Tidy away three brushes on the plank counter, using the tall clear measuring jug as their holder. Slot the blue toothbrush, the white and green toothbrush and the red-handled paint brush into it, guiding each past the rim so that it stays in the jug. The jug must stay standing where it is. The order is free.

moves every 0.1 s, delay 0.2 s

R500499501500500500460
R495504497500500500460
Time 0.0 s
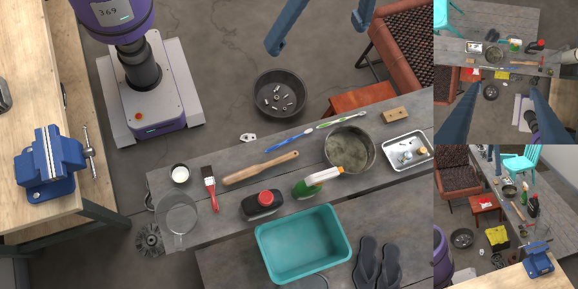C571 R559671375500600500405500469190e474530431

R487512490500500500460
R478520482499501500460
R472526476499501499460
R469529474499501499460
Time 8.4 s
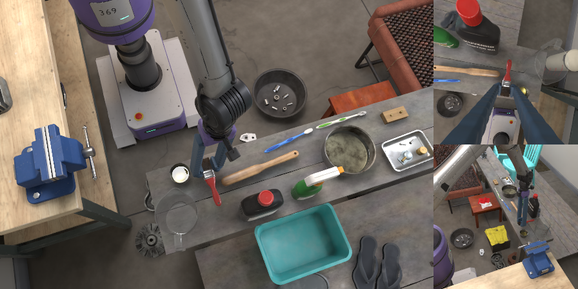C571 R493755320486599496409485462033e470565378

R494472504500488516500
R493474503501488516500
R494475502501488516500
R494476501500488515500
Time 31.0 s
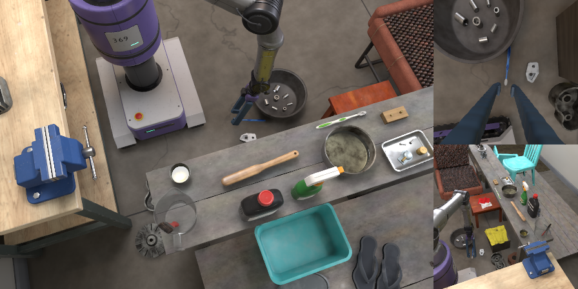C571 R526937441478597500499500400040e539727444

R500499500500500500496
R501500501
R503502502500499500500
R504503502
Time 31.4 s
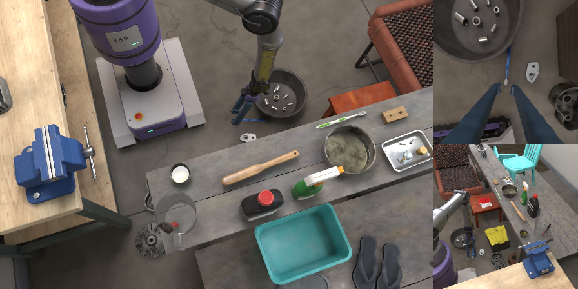C571 R526937441477597500499500400039e539727444

R503503501
R501504501
R499505501
R499505500
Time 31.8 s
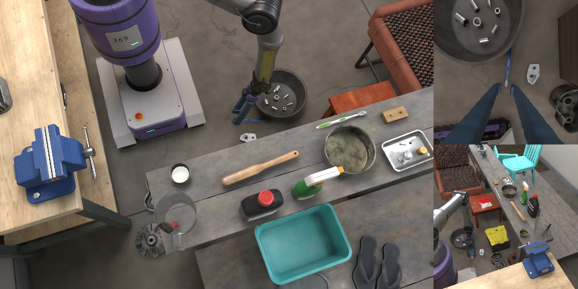C571 R527939442477597500500500400036e538728445

R500505499
R501504500
R500504500
R500505500
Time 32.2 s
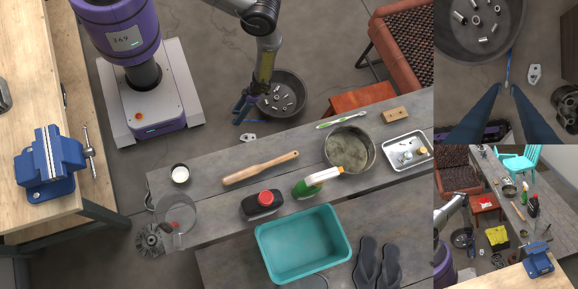C571 R527941442477597500500500400036e537731445

R500505500
R500505500
R500504500
R500504500
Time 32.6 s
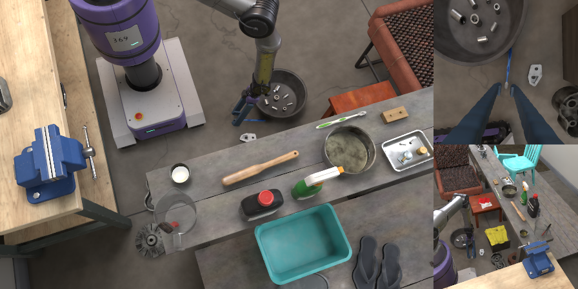C571 R527944442477597500500500400036e537734446

R501504500
R500505500
R500505500
R499505500
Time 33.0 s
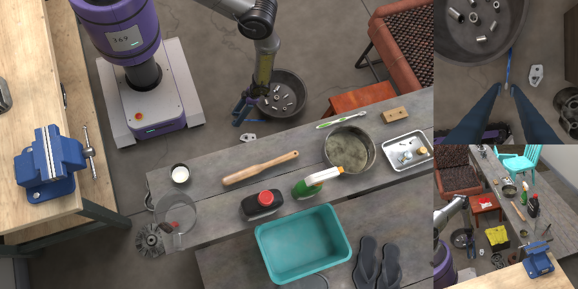C571 R527946442477597500500500400036e536736446

R500504500
R500504500
R500504500
R500499500
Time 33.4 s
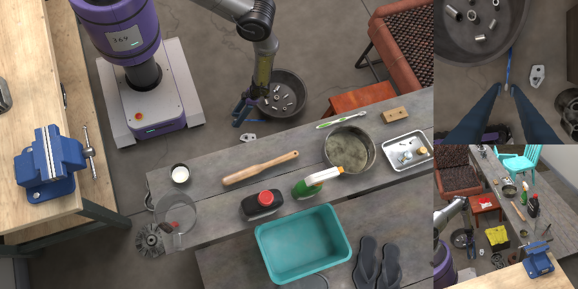C571 R527949442477597500500500400036e535739446

hold
hold
hold
hold
